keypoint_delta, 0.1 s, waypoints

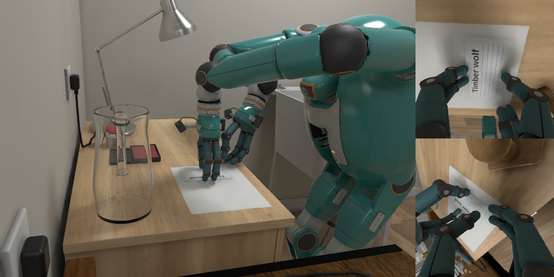R 72 339 899, -41 81 -41, 57 58 58, 14, tips 0 -16 145, 12 14 146, -12 14 146. L 12 354 838, 0 100 -1, -26 1 97, 58, tips 0 39 145, 12 -37 147, -12 -37 146. Camera 372, 1 31 95, 100 -5 0

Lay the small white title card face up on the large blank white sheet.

R499505499497497498502502503t500501500i500500500m500500500 L500493500498499508502499493t500504500i500497500m500495500
